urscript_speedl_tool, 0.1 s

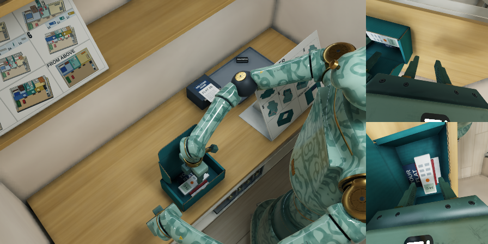R -17 1274 622, 0 100 0, 64 0 -77, 57. L -133 1241 452, -19 87 45, -80 13 -58, 40. Base. Camera 1365, -4 83 56, 100 5 0

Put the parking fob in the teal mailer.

speedl(in_tool([0.227, 0.043, -0.096, -0.02, 0.00, 0.27]), a=5) # right
rq_move(107) # right
speedl(in_tool([0.000, 0.000, 0.000, 0.00, 0.00, 0.00]), a=5) # left
rq_move(162) # left
set_base([0.000, 0.000, 0.00])
